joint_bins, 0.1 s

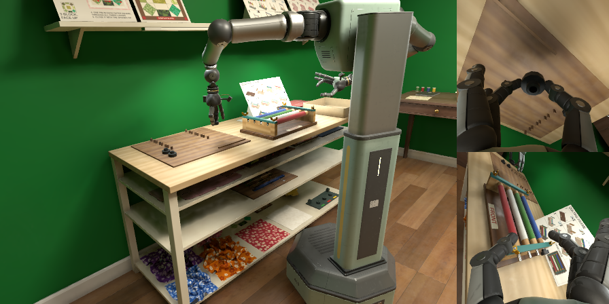R joints 46 73 -84 110 -4 31 93, 472 -150 225, 27 93 -26, 70 -1 71, 52, tips 0 -35 145, 23 102 129, 0 34 146, -23 103 129. L joints 88 88 -109 99 -68 -4 67, 379 556 136, 2 0 -100, -84 55 -1, 34, tips 0 27 145, 23 -83 143, 0 -24 146, -23 -79 144. Torso joints 849. Base. Camera -1069 953 503, 90 -29 -34, -32 -95 -5

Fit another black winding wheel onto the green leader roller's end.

128 128 128 128 128 128 128 105 128 128 128 128 128 128 128 128 128 128 128 128 129 123 132 140 121 126 137 38 128 128 128 128 128 128 128 128 128 128 128 128 128 128 128 128
